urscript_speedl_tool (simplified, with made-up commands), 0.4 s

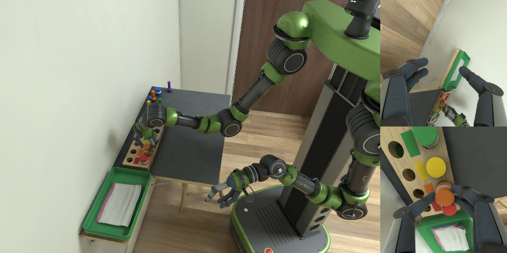R -202 970 882, 0 100 0, 93 0 -36, 26, tips 0 -22 145, 12 22 146, -12 22 146. L 92 883 544, -67 71 -23, -67 -71 -23, 60, tips 0 39 145, 12 -38 146, -12 -38 147. Base. Camera 1045, 0 69 72, 100 0 0

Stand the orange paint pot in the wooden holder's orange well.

right: speedl(in_tool([0.001, -0.002, 0.004, 0.00, 0.00, 0.00]), a=5)
right: rq_move(232)
right: set_thumb([0.000, 0.000, 0.000])
right: set_index([0.000, 0.000, 0.000])
right: set_middle([0.000, 0.000, 0.000])
left: speedl(in_tool([0.000, 0.000, 0.000, 0.00, 0.00, 0.00]), a=5)
left: rq_move(134)
left: set_thumb([0.000, 0.000, 0.000])
left: set_index([0.000, 0.000, 0.000])
left: set_middle([0.000, 0.000, 0.000])
set_base([0.000, 0.000, 0.000])
